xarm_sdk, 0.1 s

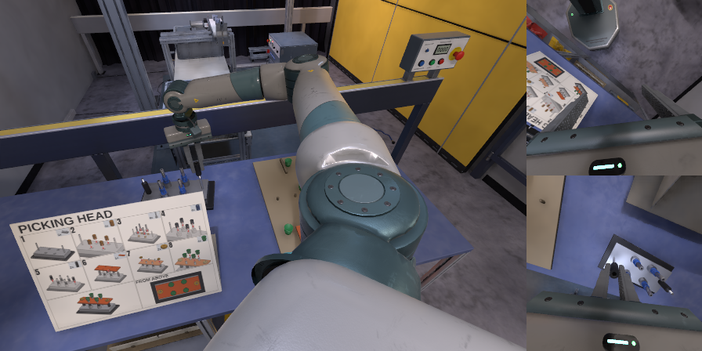R 578 -514 152, 0 0 -100, 61 79 0, 19. L 498 155 367, 0 0 -100, 0 100 0, 128. Base. Head -62 45. Camera 94 -74 722, 33 -63 -70, -89 -46 0
right.set_servo_cartesian([577.9, -513.6, 151.6, 179.9, 0.1, 142.6])
right.set_gripper_position(126)
left.set_servo_cartesian([498.1, 154.6, 366.6, 179.9, -0.1, -180.0])
left.set_gripper_position(850)
base.move(0.0, 0.0, 0.0)
head.move(-62.4, 44.6)

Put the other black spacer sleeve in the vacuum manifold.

right.set_servo_cartesian([577.6, -514.2, 138.6, 179.9, 0.1, 142.5])
right.set_gripper_position(3)
left.set_servo_cartesian([498.1, 154.5, 366.7, 180.0, 0.0, -180.0])
